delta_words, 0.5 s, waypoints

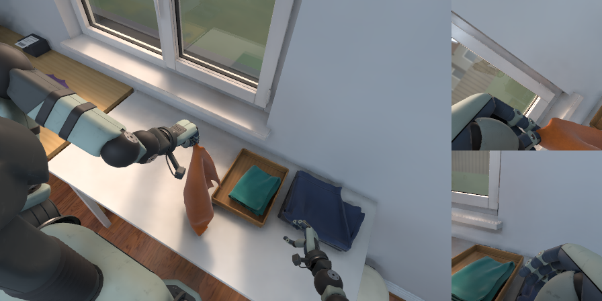R 267 819 295, -52 70 49, 54 -18 82, 40, tips 12 13 104, 18 65 105, 3 65 105, -11 66 102. L -55 576 452, 16 94 30, -54 34 -77, 0, tips 15 -42 102, 19 -50 107, 4 -32 99, -10 -39 102. Base. Camera 1028, 5 80 60, 100 -7 0

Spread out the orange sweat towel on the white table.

R open 1t500500500i500500500m500500500r500500500 L right 0 tipaway 0t504468475i496534482m500501499r500500500 B500500500
